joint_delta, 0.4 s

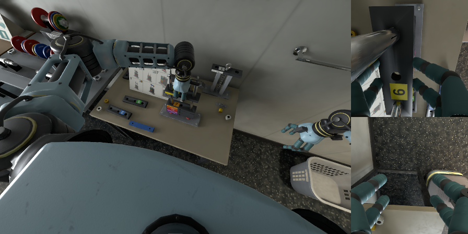R joints 37 72 -51 91 -105 78 11, 444 -439 162, 0 0 -100, -100 -7 0, 64, tips 19 -40 131, 19 40 131, -19 40 131, -19 -41 131. L joints 82 39 -91 108 -103 85 -111, 454 113 245, 8 1 -100, -100 1 -8, 43, tips 19 10 130, 19 -50 131, -19 -49 132, -19 10 131. Torso joints 776. Base. Camera 114 21 715, 42 15 -90, 34 -94 0

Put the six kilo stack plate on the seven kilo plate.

R499502500501501499500500t500500500i500501500m500501500r500500500 L415476442444404403499485t500475485i501553487m501553487r500461468 B500500500
